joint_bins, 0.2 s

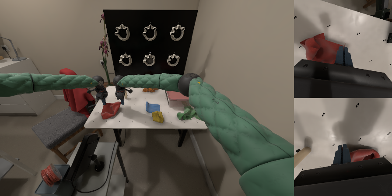R joints 87 -1 -103 65 -88 77 154, 854 240 55, 0 0 -100, -100 -4 0, 2. L joints 98 51 -117 90 -85 69 129, 845 397 55, 0 0 -100, 100 4 0, 2. Torso joints 644. Base. Head 2 36. Camera 154 10 638, 80 3 -60, 4 -100 0

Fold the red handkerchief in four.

135 131 132 133 132 134 128 0 138 128 127 130 133 134 128 7 126 128 128 128 128 128
